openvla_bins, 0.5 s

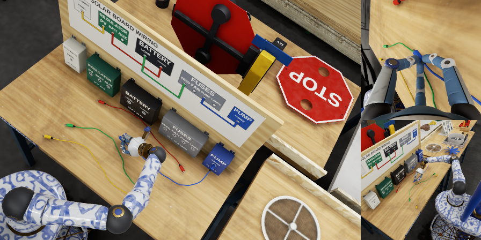R -259 100 1599, -65 -18 74, 34 80 49, 7, tips 0 -12 145, 12 5 145, -9 4 145. Base. Camera 1523, 21 -46 -86

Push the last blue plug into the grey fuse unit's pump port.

143 128 118 123 139 152 0 128 128 128 128 128 128 128 128 128 128 128 128
